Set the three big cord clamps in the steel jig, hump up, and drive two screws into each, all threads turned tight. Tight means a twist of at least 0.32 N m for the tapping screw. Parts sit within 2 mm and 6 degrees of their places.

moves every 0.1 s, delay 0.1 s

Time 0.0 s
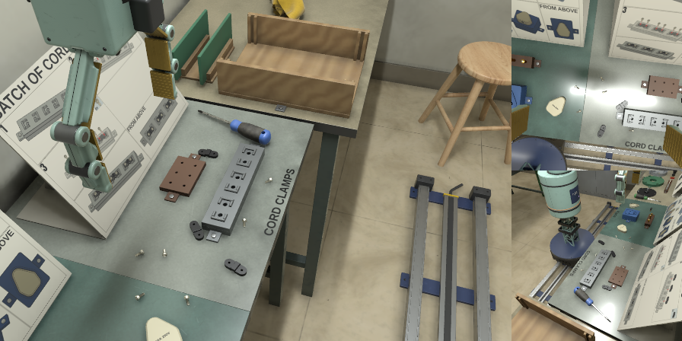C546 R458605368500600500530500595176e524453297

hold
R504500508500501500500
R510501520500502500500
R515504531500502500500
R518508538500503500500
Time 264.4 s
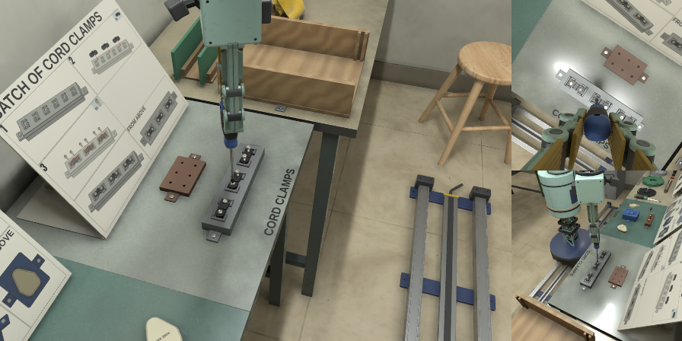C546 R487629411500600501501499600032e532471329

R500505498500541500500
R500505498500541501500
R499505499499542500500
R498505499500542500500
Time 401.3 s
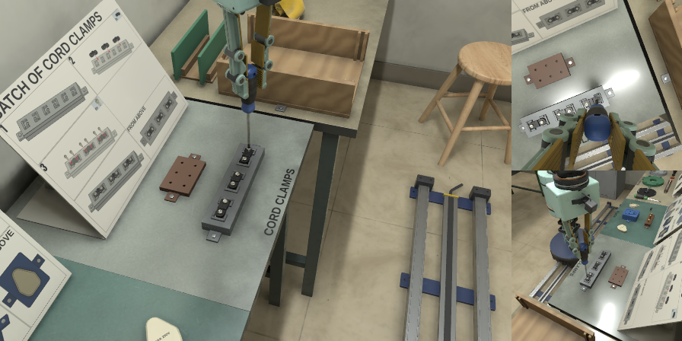C546 R495628435500600501578499562032e536482342

R499505499500542501500
R499505500500542501500
R499505501499541501500
R498505500500541501500
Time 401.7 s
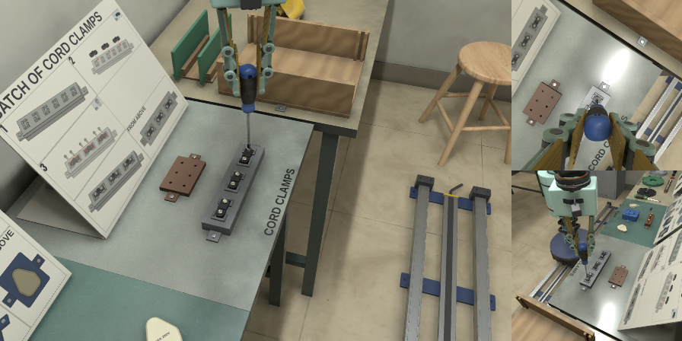C546 R494628434501600501600499506032e535482342

R499505500500541501500
R499505500500541501500
R499505501500542501500
R499504501500542501500
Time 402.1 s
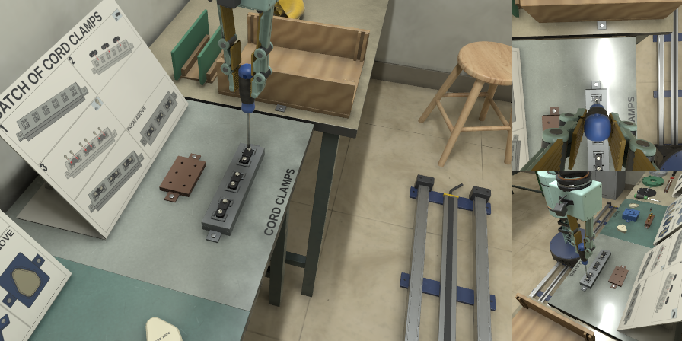C546 R493628435501600500581499442032e534483343

R499504501500541501500
R499505502500541501500
R500504501500541501500
R500504502501541501500
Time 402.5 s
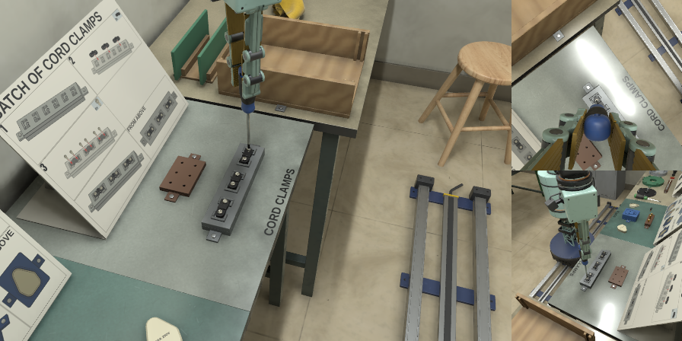C546 R493628435501600500533500406032e534483343

R500504502501542501500
R500504502500542501500
R501504502500542501500
R501505501501541501500
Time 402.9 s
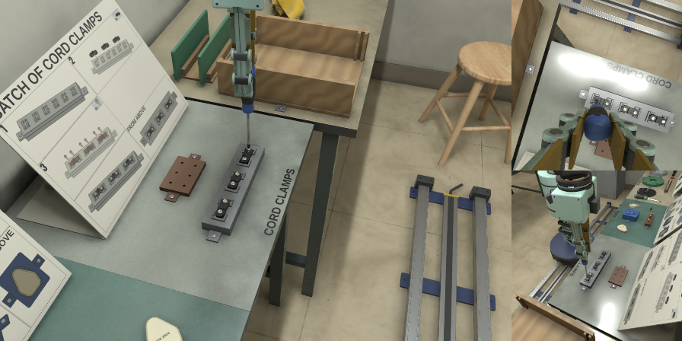C546 R493628436500600499472500404032e534484344

R501505501501541500500
R501505501500537500500
R501505501500521500500
hold
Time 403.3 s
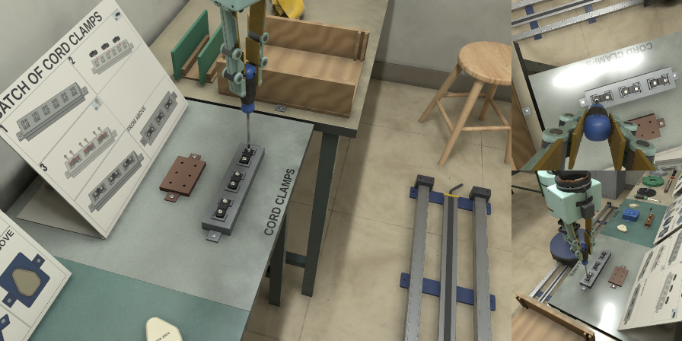C546 R493628437500600500427500432032e535484344

R500504500501502500500
hold
hold
R500499500500496500500
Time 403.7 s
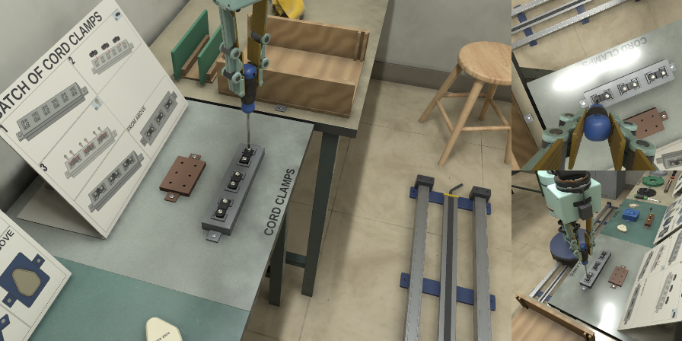C546 R493628437500600500426500433032e535484344

R500494500500488500500
R500493499500476500500
R499496498500465500500
R499500498500460500500
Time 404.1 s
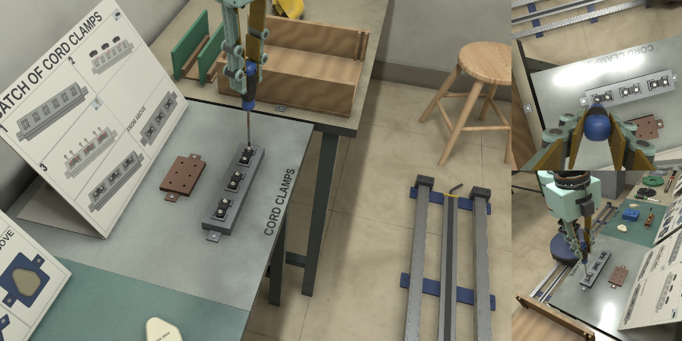C546 R493626436500600500447500415032e535483343

R499500498500460500500
R500500499500460500500
R500500499500460500500
R500499499500459500500
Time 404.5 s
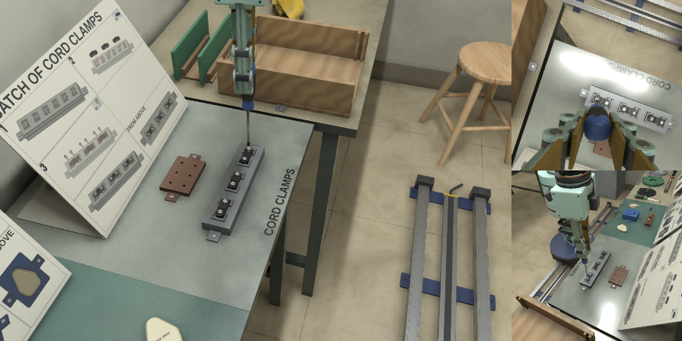C546 R493626436500600500507500400032e535482342

R501499498500459500500
R501500498500460500500
R501500499500460500500
R501500499499460499500
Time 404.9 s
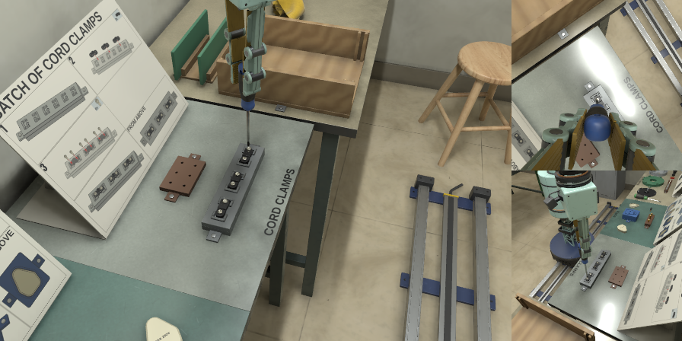C546 R493626435500600501564501423032e535481342

R501500499499460499500
R501500499500461500500
R502499499500461500500
R502499500500461500500
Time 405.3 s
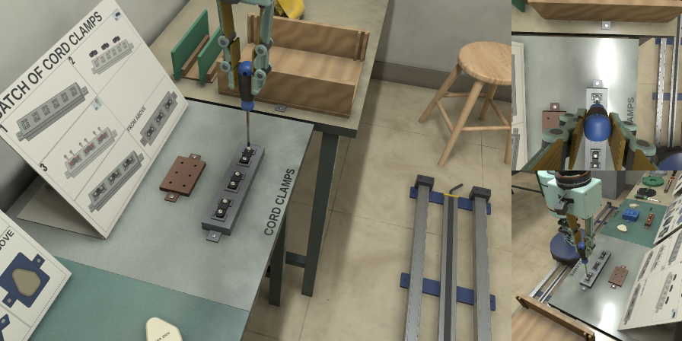C546 R494626435500600500597500474032e535481342

R502500500500461500500
R502500500500461500500
R501500500500461500500
R501500500500461500500
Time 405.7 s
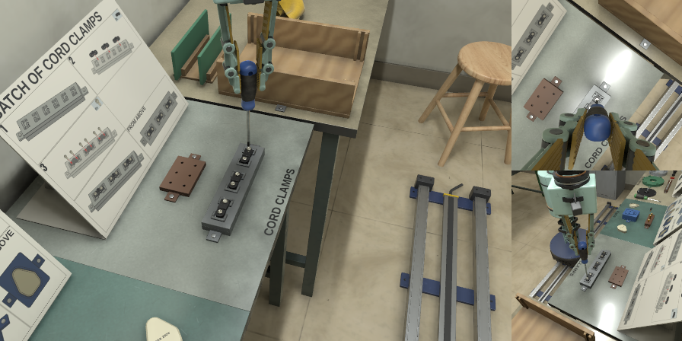C546 R494626435500600500594500533032e536481342

R502500501500461500500
R502499501500461500500
R501499501500461500500
R500500501500461500500
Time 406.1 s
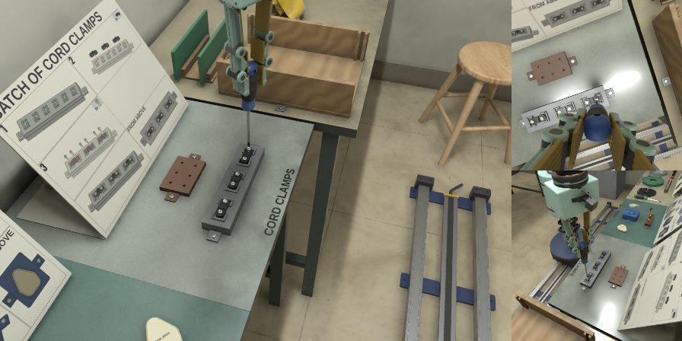C546 R495626435500600500564500576032e536481342

R500500502501461500500
R500500502501461500500
R500500501500461500500
R500501501500460500500
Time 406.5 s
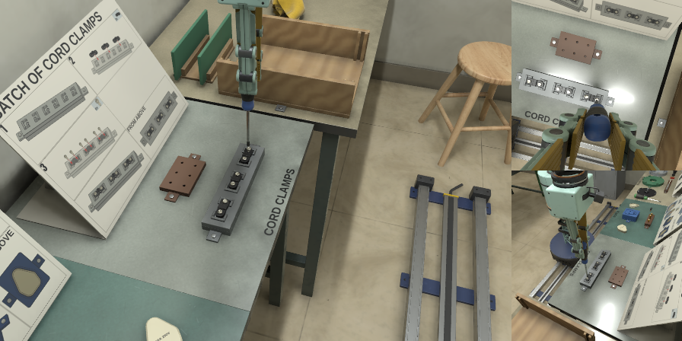C546 R495626436500600501502499600032e536481342

R500501502500460500500
R500501502500460500500
R499502502500461500500
R499502501501461500500
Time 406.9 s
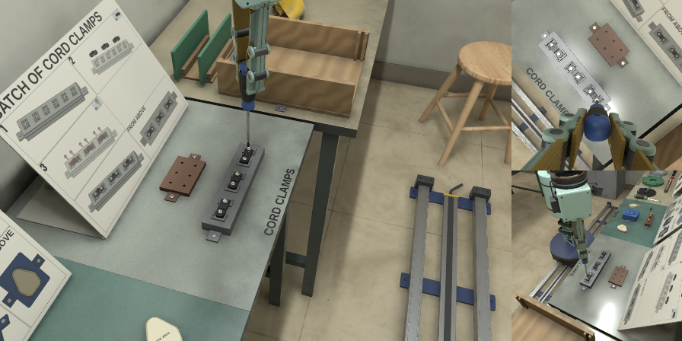C546 R495627436500600500444500583032e536483343

R499503501501473500500
R500506500500492500500
R500506500500513500500
R501505499500529500500
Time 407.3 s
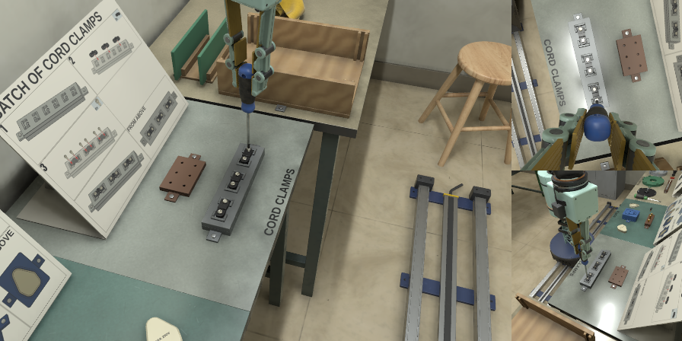C546 R495628437500600500423500564032e536483344

R501505498500538500500
R500505498500541500500
R500505498500541500500
R500505499500541500500
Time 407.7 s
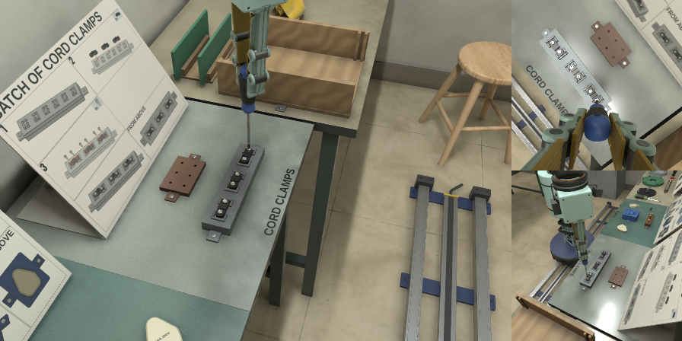C546 R495628436500600501468499595032e536482343

R500505499500542501500
R500505498500542501500
R500505498500541501500
R499505498500541500500
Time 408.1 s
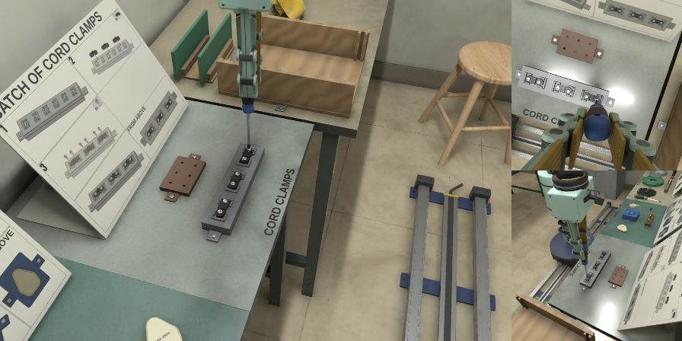C546 R495628435500600501529499596032e536482343

R499505499500541500500
R499505499500541501500
R499505499500541501500
R499505499500542501500
